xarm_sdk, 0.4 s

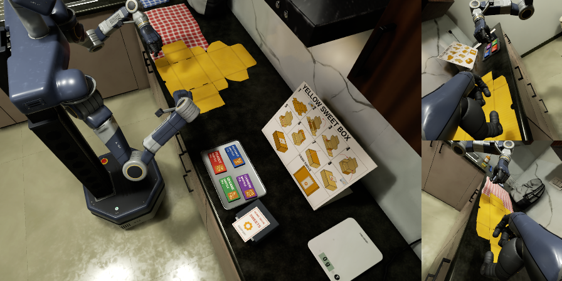R 416 -182 134, 4 25 -97, 17 95 26, 17, tips 17 24 106, 17 70 107, 6 43 74, -10 40 66, -21 39 60. L 414 181 134, 4 -26 -97, -17 95 -26, 17, tips 17 -24 106, 17 -70 108, 6 -43 75, -10 -41 66, -21 -39 60. Base. Camera 227 -941 1067, 22 49 -84, 91 -40 0
right.set_servo_cartesian([415.7, -182.0, 134.2, 165.2, -0.1, 170.1])
right.set_gripper_position(152)
right.move_thumb(17.1, 24.2, 106.1)
right.move_index(17.2, 69.7, 107.2)
right.move_middle(6.0, 43.3, 74.2)
right.move_ring(-9.5, 40.3, 66.3)
right.move_little(-21.4, 39.4, 59.7)
left.set_servo_cartesian([414.3, 181.4, 134.0, -164.9, -0.2, -169.8])
left.set_gripper_position(154)
left.move_thumb(16.7, -24.1, 106.0)
left.move_index(16.9, -69.7, 107.6)
left.move_middle(6.1, -43.2, 74.7)
left.move_ring(-9.8, -40.6, 66.3)
left.move_little(-21.5, -39.2, 59.8)
base.move(0.0, 0.0, 0.0)

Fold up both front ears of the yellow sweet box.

right.set_servo_cartesian([416.0, -182.1, 134.0, 165.1, -0.1, 170.1])
right.set_gripper_position(149)
right.move_thumb(16.6, 23.9, 106.2)
right.move_index(17.1, 69.1, 107.4)
right.move_middle(6.0, 43.3, 73.7)
right.move_ring(-9.5, 40.3, 66.2)
right.move_little(-21.3, 39.5, 59.7)
left.set_servo_cartesian([414.6, 181.2, 133.8, -165.0, -0.2, -169.8])
left.set_gripper_position(152)
left.move_thumb(17.0, -23.6, 106.2)
left.move_index(16.7, -69.2, 107.6)
left.move_middle(6.0, -43.7, 74.7)
left.move_ring(-9.8, -40.1, 65.9)
left.move_little(-20.9, -39.0, 60.1)
base.move(38.3, 70.5, 1.8)
